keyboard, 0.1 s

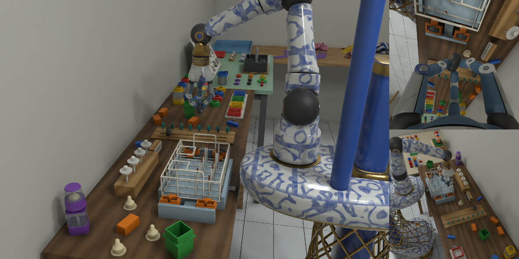R 17 459 1259, -2 100 1, -89 -2 47, 19, tips 0 -16 147, 16 9 146, -16 10 146. Base. Camera 686, 0 41 91, 100 1 0

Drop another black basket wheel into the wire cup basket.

> s2 x15
